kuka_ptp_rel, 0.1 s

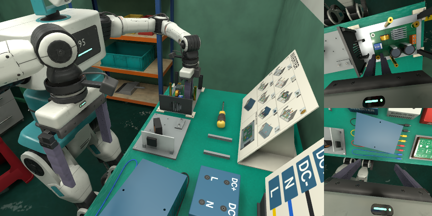R joints 122 65 -102 122 -70 97 -123, 356 -277 208, 0 0 -100, 0 -100 0, 128. L joints 75 61 -80 109 -98 89 -134, 430 294 40, 0 0 -100, 3 100 0, 17. Torso joints 322. Base. Camera 647 -531 579, -32 76 -57, 93 37 -3

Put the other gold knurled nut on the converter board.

R: PTP_REL {A1 0.01, A2 0.05, A3 0.01, A4 0.04, A5 0.00, A6 0.01, A7 -0.01}
L: PTP_REL {A1 1.48, A2 0.11, A3 -1.81, A4 0.01, A5 0.53, A6 -0.70, A7 11.95}
L: GRIP(32.0)
